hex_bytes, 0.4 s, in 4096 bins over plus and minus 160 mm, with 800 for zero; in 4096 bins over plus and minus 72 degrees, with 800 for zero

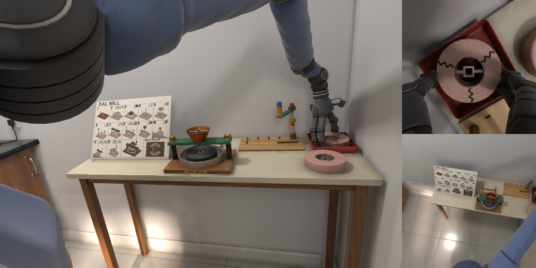R 495 396 941, 13 98 -13, -77 2 -64, 122, tips 0 -75 177, 15 73 178, -15 67 178. Base. Camera 428, -4 32 95, 99 12 0

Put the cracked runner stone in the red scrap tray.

7FE7FD8068008008001E18007937F68008737F780088A7F7800800800
